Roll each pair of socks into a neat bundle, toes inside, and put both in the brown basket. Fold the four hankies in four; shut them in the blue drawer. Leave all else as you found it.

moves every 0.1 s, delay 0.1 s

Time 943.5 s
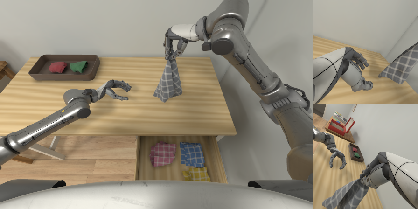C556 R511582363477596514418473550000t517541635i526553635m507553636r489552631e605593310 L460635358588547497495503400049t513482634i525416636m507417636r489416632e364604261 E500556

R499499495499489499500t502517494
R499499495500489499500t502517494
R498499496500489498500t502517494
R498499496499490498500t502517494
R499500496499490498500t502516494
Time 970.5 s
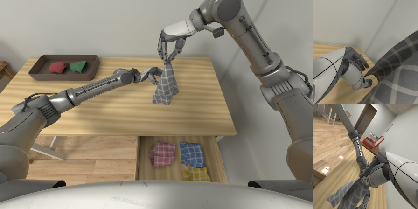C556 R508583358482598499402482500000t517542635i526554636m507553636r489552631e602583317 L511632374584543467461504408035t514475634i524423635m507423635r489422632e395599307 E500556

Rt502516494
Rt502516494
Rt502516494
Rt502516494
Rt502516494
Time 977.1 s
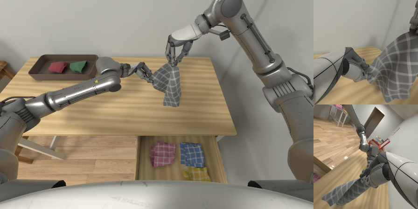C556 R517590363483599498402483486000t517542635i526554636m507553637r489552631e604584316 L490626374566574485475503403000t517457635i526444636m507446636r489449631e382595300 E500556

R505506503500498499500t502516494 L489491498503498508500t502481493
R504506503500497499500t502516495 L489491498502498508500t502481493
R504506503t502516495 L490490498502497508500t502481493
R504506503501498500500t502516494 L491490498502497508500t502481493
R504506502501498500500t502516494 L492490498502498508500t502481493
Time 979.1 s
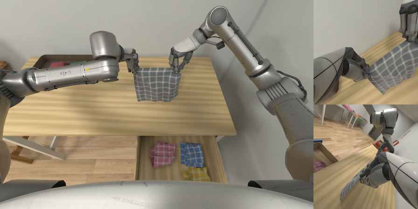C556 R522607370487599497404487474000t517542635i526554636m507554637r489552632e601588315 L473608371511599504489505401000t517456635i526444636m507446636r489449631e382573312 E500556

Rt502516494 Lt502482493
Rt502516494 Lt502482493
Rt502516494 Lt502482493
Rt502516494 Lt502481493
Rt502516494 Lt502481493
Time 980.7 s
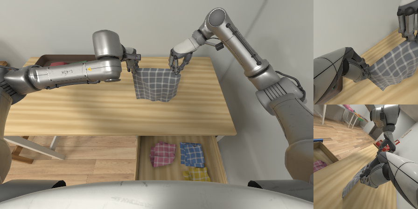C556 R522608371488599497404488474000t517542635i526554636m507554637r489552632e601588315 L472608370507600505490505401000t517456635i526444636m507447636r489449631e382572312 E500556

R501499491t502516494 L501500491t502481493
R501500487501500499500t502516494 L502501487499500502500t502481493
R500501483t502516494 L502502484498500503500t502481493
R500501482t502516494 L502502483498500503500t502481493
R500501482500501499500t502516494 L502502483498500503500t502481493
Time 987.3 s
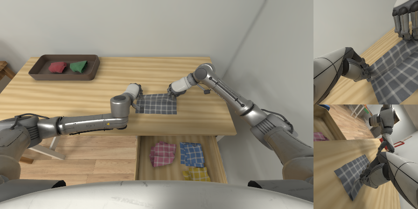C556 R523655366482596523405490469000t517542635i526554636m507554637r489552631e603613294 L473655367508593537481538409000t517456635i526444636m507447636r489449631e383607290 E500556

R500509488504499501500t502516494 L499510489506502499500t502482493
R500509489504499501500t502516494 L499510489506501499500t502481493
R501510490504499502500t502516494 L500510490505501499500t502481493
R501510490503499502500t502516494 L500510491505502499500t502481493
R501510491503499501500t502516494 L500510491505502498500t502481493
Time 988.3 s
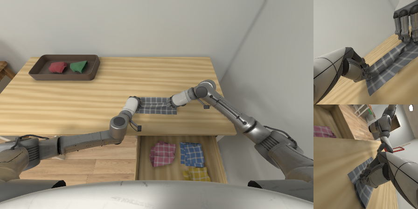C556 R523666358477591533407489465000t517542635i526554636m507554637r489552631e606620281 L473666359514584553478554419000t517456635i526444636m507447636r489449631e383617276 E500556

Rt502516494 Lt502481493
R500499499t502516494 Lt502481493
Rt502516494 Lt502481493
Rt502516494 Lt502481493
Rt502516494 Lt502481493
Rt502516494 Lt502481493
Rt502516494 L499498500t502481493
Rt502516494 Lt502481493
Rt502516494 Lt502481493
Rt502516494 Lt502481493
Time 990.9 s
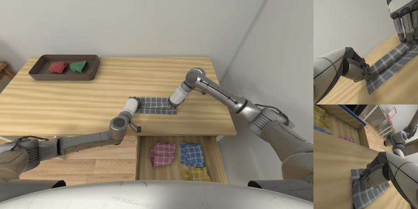C556 R523665358485596522434506426000t517543635i526554636m507554637r489552631e599609301 L473666359514584553478555419000t517456635i526444636m507447636r489449631e383617275 E500556

R500498499501490494500t502516494 Lt502481493
R500498499500490494500t502516494 Lt502481493
R499499499500490494500t502516494 Lt502481493
R499499499501490494500t502516494 Lt502481493
R499499499501490494500t502516494 Lt502481493
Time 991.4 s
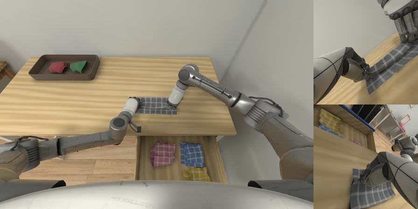C556 R523665358491597521450514415000t517543635i526554636m507554637r489552631e595605308 L473666359514584553478555419000t517456635i526444636m507447636r489449631e383617275 E500556

R500499499501490495500t502516494 Lt502481493
R500499499502491495500t502516494 Lt502481493
R500499499502490495500t502516494 Lt502481493
R499499499501490495500t502516494 Lt502481493
R499499499501490494500t502516494 Lt502481493
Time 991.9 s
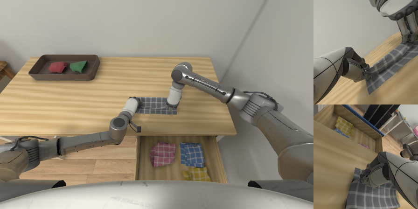C556 R522665358497597522468520407000t517543635i526554636m507554637r489552631e591602312 L473666359514584553478555419000t517456635i526444636m507447636r489449631e383617275 E500556

R500499498502490494500t502516494 Lt502481493
R500499499502492496500t502516494 Lt502481493
R500499499501494497500t502516494 Lt502481493
R501499499500496498500t502516494 Lt502481493
R500499499500498499500t502516494 Lt502481493
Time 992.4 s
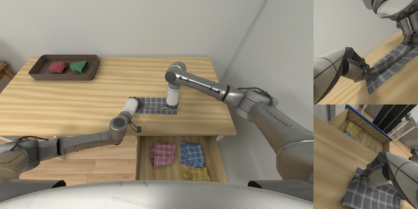C556 R523665358501597524483524404000t517543635i526554636m507554637r489552631e588600315 L473666359514584553478555419000t517456635i526444636m507447636r489449631e383617275 E500556

Rt502516494 Lt502481493
Rt502516494 Lt502481493
Rt502516494 Lt502481493
Rt502516494 Lt502481493
Rt502516494 Lt502481493
Rt501512496i497492497m500496497r500502500 Lt502481493
R501500500499501500500t499500498i499504500m500507499r499509500 Lt502481493
R500500501498501500500t498488499i500516501m500514500r500523502 Lt502481493
R500500501498502500500t497484500i500518501m499517500r500517500 Lt502481493
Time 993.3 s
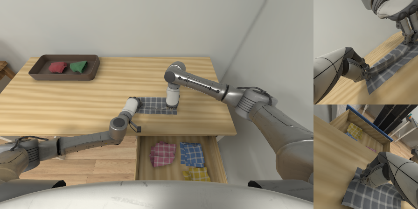C556 R523665358501597523483523404000t517542634i526556636m507557636r489557631e586599315 L473666359514584553478555419000t517456635i526444636m507447636r489449631e383617275 E500556

R500501501497502499500i499519500m500515500r500509499 Lt502481493
R500501502497502499500i499508498r500505499 Lt502481493
R500500502498502499500i499502499 Lt502481493
R500500501498501500500 Lt502481493
Lt502481493
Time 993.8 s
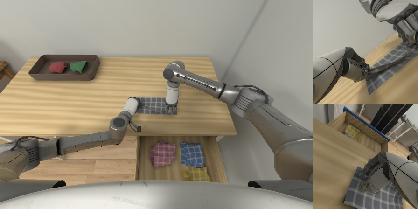C556 R522666359503598518480518404032t515526634i525575635m507575636r489574632e584599317 L473666359514584553478555419000t517456635i526444636m507447636r489449631e383617275 E500556

Lt502481493
Lt502481493
Lt502481493
Lt502481493
Lt502481493
Lt502481493
Lt502481493
Lt502481493
R500500498499501500500 Lt502481493
R500501498496502500500 Lt502481493
R499502497494503501500 Lt502481493
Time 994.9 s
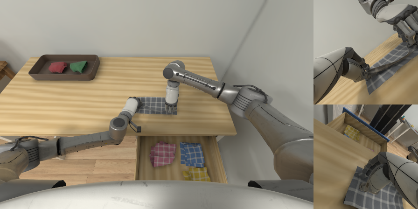C556 R522666359503599516479516404032t515526634i525574636m507575636r489575632e582599317 L473666359514584553478555419000t517456635i526444636m507447636r489449631e383617275 E500556

R499503495492504501500 Lt502481493
R500503491492504501500 Lt502481493
R501502488494504502500 Lt502481493
R501501486496503502500 Lt502481493
R502500485497503501500 Lt502481493
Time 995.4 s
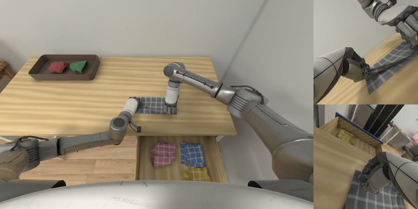C556 R522668354501600503472503404032t515526634i525574636m507575636r489575632e582601315 L473666358514584553478555419000t517456635i526444636m507447636r489449631e383617275 E500556

R502500485498503500500 Lt502481493
R502500485498503500500 Lt502481493
R502500485499503501500 Lt502481493
R502499485500503501500 Lt502481493
R503499484500504500500 Lt502481493
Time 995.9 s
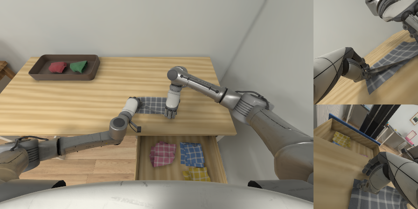C556 R522668347500600500467500406032t515526634i525574636m507575636r489575632e588604311 L473666359514584553478555419000t517456635i526444636m507447636r489449631e383617275 E500556

R504498485499505500500 Lt502481493
R505496487499506501500 Lt502481493
R505492490498508501500 Lt502481493
R505489492498508501500 Lt502481493
R506487494498508501500 Lt502481493
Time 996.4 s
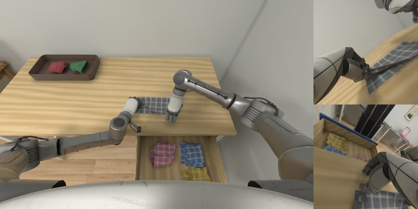C556 R524666340500600498456498410032t515526634i525574636m507575636r489575632e595606306 L473666359514584553478555419000t517456635i526444636m507447636r489449631e383617275 E500556

R507487497498509501500 Lt502481493
R508488499498510501500 Lt502481493
R509489500498510502500 Lt502481493
R509489500498510502500 Lt502481493
R510489499498511502500 Lt502481493
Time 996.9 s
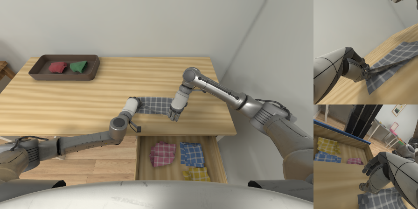C556 R528660339496600495441494420032t515526634i525574636m507575636r489575632e603605302 L473666359514584553478555419000t517456635i526444636m507447636r489449631e383617275 E500556

R511489500498511502500 Lt502481493
R512490500498511502500 Lt502481493
R512490501498510502500 Lt502481493
R512491501498510502500 Lt502481493
R512491502498510502500 Lt502481493
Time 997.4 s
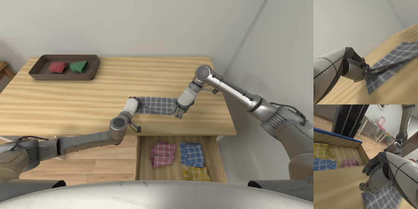C556 R534654340492599493426489434032t515526634i525574636m507575636r489575632e611604297 L473666359514584553478555419000t517456635i526444636m507447636r489449631e383617275 E500556

R511493502498508501500 Lt502481493
R508495501499506501500 Lt502481493
R504497500 Lt502481493
R502498500500501500500 Lt502481493
Lt502481493
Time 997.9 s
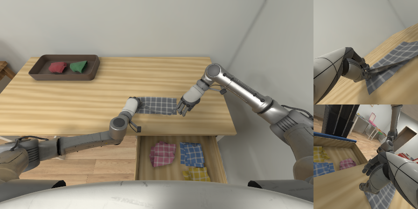C556 R538652341489599492419486443032t515526634i525574636m507575636r489575632e615603294 L473666359514584553478555419000t517456635i526444636m507447636r489449631e383617275 E500556

Lt502481493
Lt502481493
L500500498t502481493
L500501498t502481493
L499501497t502481493
L499501497t502481493
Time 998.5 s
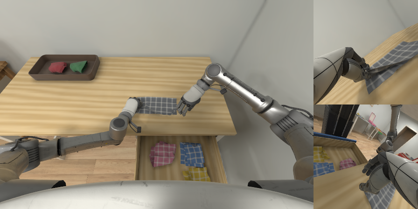C556 R538652341489599492419486443032t515526634i525574636m507575636r489575632e615603294 L473666358514584553478555419000t517456635i526444636m507447636r489449631e383617275 E500556

L499501497t502481493
Lt502481493
Lt502481493
Lt502481493
Lt502481493
Lt502485495i497507497m500504498r500498500
Lt500497497i498497499m500494499r500491500
Lt498510499i499487500m500486500r500483500
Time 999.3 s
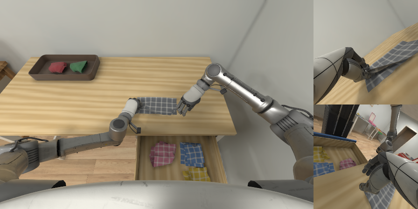C556 R538652341489599492419486443032t515526634i525574636m507575636r489575632e615603294 L473667358514584553478555419000t517456635i525443636m507445636r489446631e383617274 E500556

Lt498514499i499486500m500486500r500486500
Lt498515500i500487500m500486500r500490500
Lt499507500i500495500m500493500r500494500
hold
hold
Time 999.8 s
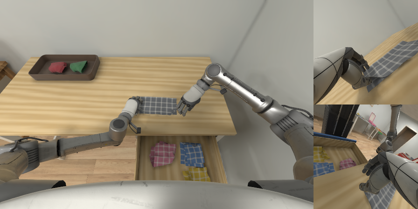C556 R538652341489599492419486443032t515526634i525574636m507575636r489575632e615603294 L473667358514584553478555419026t515470634i525428636m507428635r489429631e383617274 E500556

Lr500499500
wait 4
L500500497499500500500
L499500494498500501500
L499500491497500501500
L499500488496500501500
L499501487496500501500
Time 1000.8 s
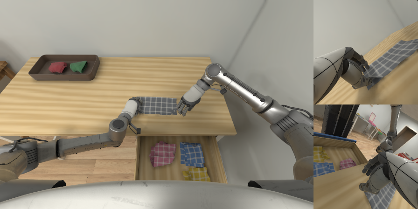C556 R538652341489599492419486443032t515526634i525574636m507575636r489575632e615603294 L472667355513586550478551417026t515470634i525428636m507428635r489428631e381617273 E500556

L499500487497500501500
L498500487497499501500e497498500
L499500487497500501500
L499499488
L498498488498501501500
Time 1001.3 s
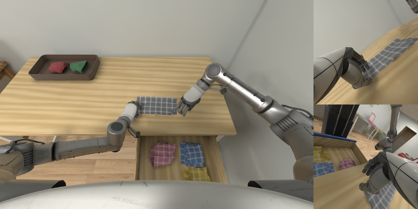C556 R538651341489599492419486443032t515526634i525574636m507575636r489575632e615603294 L472667348512589544477546414026t515470634i525428636m507428635r489428631e379616272 E500556

L498496487497501501500
L499494488497501501500
L498492490497502501500
L497491492497504501500
L497489495496506501500
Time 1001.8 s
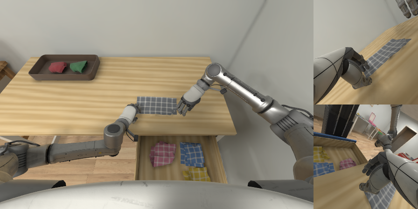C556 R538651341489599492419486443032t515526634i525574636m507575636r489575632e615603294 L470665342511591539474541413026t515470634i525428636m507428635r489428631e376613271 E500556

L496488498496507502500e488478514
L495488499496507502500
L495487499496507502500
L495487499496507502500
R500499498 L495487499496506501500
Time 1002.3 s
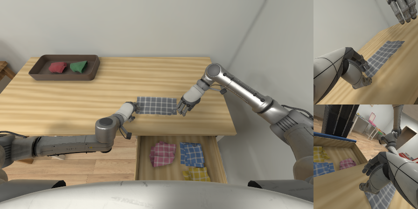C556 R538652341489599492419486443032t515526634i525574636m507575636r489575632e615603294 L468659341513594531461533414026t515470634i525428636m507428635r489428631e369601277 E500556

L495488499497505501500
L495488500497505501500
L496490500497504501500
L498492499499503501500
L499496499
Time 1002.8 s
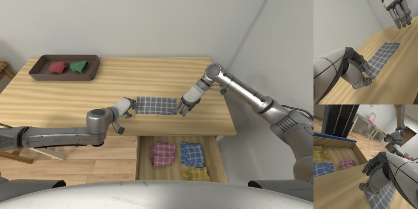C556 R538652341489599492419486443032t515526634i525574636m507575636r489575632e615603294 L466654341513596524453528416026t515470634i525428636m507428635r489428631e365593280 E500556

hold
L500499499
L500499499
R500500499500501500500t501503500i500497500m500497500r500498500
R498499501500504500500t501507500i500494500m500494500r500494500
R497499502500507500500i500494500
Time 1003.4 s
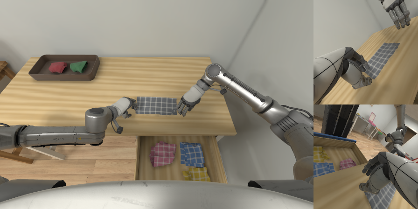C556 R538652341489599492418486444029t515528634i525573636m507573636r489574632e615603294 L466653341513596524452528417026t515470634i525428636m507428635r489428631e365592280 E500556

R495500504500511499500t501505500i500494500m500494500r500494500
R494500505501514498500i500498500m500498500r500496500
R493500505501515499500t500504499i500496499m500498499
R493501505501516499500t500501500i500498500m500498500
R493501505501516499500t500501500i500498500m500499500
